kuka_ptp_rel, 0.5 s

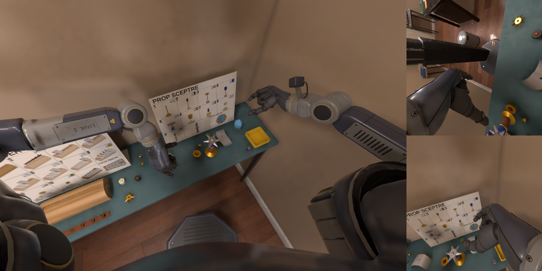R joints 88 79 -100 113 79 -30 55, 483 -234 1135, 18 69 -70, 97 -26 0, 35, tips 15 13 125, 15 81 126, 6 44 74, -10 40 66, -21 39 60. L joints 40 83 -107 102 -73 69 31, 358 73 1016, 24 -51 -82, 91 -18 38, 72, tips 15 12 123, 15 -106 124, 6 -44 75, -10 -40 66, -21 -39 60. Torso joints 724. Base. Camera 102 -9 1571, 53 -7 -85, -12 -99 0

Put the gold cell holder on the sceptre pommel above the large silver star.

R: PTP_REL {A1 -0.01, A2 -0.16, A3 -0.18, A4 -0.09, A5 -0.14, A6 0.11, A7 -0.08}
R: GRIP(35.1)
L: PTP_REL {A1 8.17, A2 -14.67, A3 -7.00, A4 -2.98, A5 15.41, A6 -33.06, A7 28.55}
SET_torso({t1 1.3})
